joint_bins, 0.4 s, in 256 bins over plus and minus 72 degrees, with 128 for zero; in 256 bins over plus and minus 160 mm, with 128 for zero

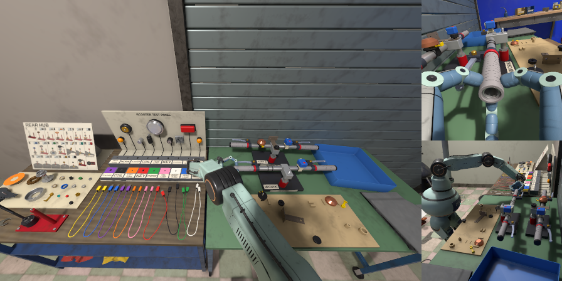R joints -25 75 51 -71 108 -94, 558 39 114, -2 -100 -6, -79 5 -61, 26, tips 0 -22 131, 17 11 130, -18 10 131. Torso joints 279. Base. Camera 58 210 739, 77 -2 -64, -3 -100 0

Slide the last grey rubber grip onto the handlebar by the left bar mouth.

128 128 129 128 128 108 20 128 128 128 128 128 128 128 128 128 128 128 128 128
